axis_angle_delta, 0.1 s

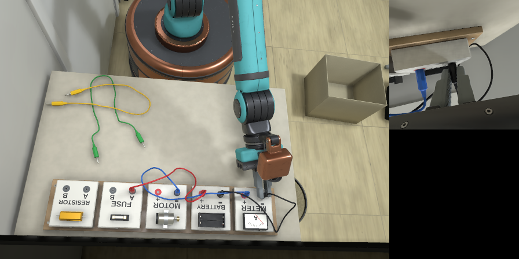R 770 494 61, 73 51 -45, -57 82 0, 10. Camera 983 293 789, -38 -3 -92, -37 92 12

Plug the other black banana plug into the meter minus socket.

position: 0.1 0.0 0.1; gripper: 2.5
